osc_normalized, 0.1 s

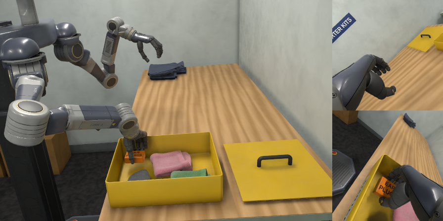R 377 -164 62, 0 0 -100, 6 100 0, 46, tips 15 15 125, 20 77 125, 4 77 125, -13 76 122, -27 91 109. L 449 285 330, 33 -8 -94, -91 24 -34, 46, tips 15 -16 124, 21 -77 126, 4 -78 126, -13 -78 121, -28 -80 109. Base. Camera 561 -1159 639, -5 93 -38, 100 2 -8

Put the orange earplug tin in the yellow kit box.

[0.000, 0.000, 0.000, 0.000, 0.000, 0.000, 0.34, 0.000, 0.000, 0.000, 0.000, 0.000, 0.000, 0.000, 0.000, 0.000, 0.000, 0.000, 0.000, 0.000, 0.000, 0.000, 0.000, 0.000, 0.000, 0.000, 0.000, 0.000, 0.04, 0.000, 0.000, 0.000, 0.000, 0.000, 0.000, 0.000, 0.000, 0.000, 0.000, 0.000, 0.000, 0.000, 0.000, 0.000, 0.000, 0.000, 0.000]
